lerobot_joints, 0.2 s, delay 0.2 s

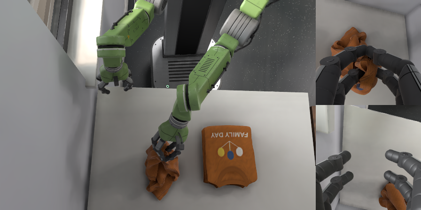R joints 28 -33 58 98 118 149 -8, 370 -354 210, 13 -9 -99, -15 98 -11, 50, tips 18 -33 146, 18 33 146, -18 33 146, -18 -33 146. L joints -38 19 29 57 152 77 -73, 627 -194 217, 57 -31 -76, -10 -94 31, 0, tips 18 2 146, 18 -7 148, -18 -5 147, -18 12 146. Torso joints 802. Base. Camera 705 -216 1203, -25 1 -97, 5 100 0
{"right_j1.pos": 27.5, "right_j2.pos": -33.2, "right_j3.pos": 57.6, "right_j4.pos": 97.5, "right_j5.pos": 118.3, "right_j6.pos": 148.6, "right_j7.pos": -7.9, "right_grip.pos": 39, "right_thumb_x.pos": 18.4, "right_thumb_y.pos": -32.9, "right_thumb_z.pos": 146.5, "right_index_x.pos": 18.4, "right_index_y.pos": 32.9, "right_index_z.pos": 146.4, "right_middle_x.pos": -18.4, "right_middle_y.pos": 32.9, "right_middle_z.pos": 146.4, "right_ring_x.pos": -18.4, "right_ring_y.pos": -32.8, "right_ring_z.pos": 146.5, "left_j1.pos": -37.8, "left_j2.pos": 19.0, "left_j3.pos": 29.4, "left_j4.pos": 56.7, "left_j5.pos": 152.0, "left_j6.pos": 76.6, "left_j7.pos": -73.2, "left_grip.pos": 0, "left_thumb_x.pos": 18.0, "left_thumb_y.pos": 1.5, "left_thumb_z.pos": 145.7, "left_index_x.pos": 18.4, "left_index_y.pos": -7.5, "left_index_z.pos": 147.7, "left_middle_x.pos": -18.4, "left_middle_y.pos": -5.2, "left_middle_z.pos": 146.9, "left_ring_x.pos": -18.4, "left_ring_y.pos": 12.4, "left_ring_z.pos": 145.8, "t1.pos": 801.6, "forward.pos": 0.0, "left.pos": 0.0, "turn_left.pos": 0.0}

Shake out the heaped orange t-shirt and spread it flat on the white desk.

{"right_j1.pos": 27.7, "right_j2.pos": -33.3, "right_j3.pos": 59.5, "right_j4.pos": 95.2, "right_j5.pos": 117.1, "right_j6.pos": 150.2, "right_j7.pos": -10.1, "right_grip.pos": 40, "right_thumb_x.pos": 18.4, "right_thumb_y.pos": -33.4, "right_thumb_z.pos": 146.2, "right_index_x.pos": 18.4, "right_index_y.pos": 33.0, "right_index_z.pos": 146.3, "right_middle_x.pos": -18.4, "right_middle_y.pos": 33.0, "right_middle_z.pos": 146.3, "right_ring_x.pos": -18.4, "right_ring_y.pos": -32.9, "right_ring_z.pos": 146.3, "left_j1.pos": -40.5, "left_j2.pos": 13.4, "left_j3.pos": 29.4, "left_j4.pos": 58.6, "left_j5.pos": 151.0, "left_j6.pos": 79.6, "left_j7.pos": -71.3, "left_grip.pos": 0, "left_thumb_x.pos": 18.5, "left_thumb_y.pos": -21.0, "left_thumb_z.pos": 131.5, "left_index_x.pos": 18.4, "left_index_y.pos": 29.0, "left_index_z.pos": 123.2, "left_middle_x.pos": -18.4, "left_middle_y.pos": 28.2, "left_middle_z.pos": 124.6, "left_ring_x.pos": -18.4, "left_ring_y.pos": -20.6, "left_ring_z.pos": 127.0, "t1.pos": 801.6, "forward.pos": 0.0, "left.pos": 0.0, "turn_left.pos": 0.0}
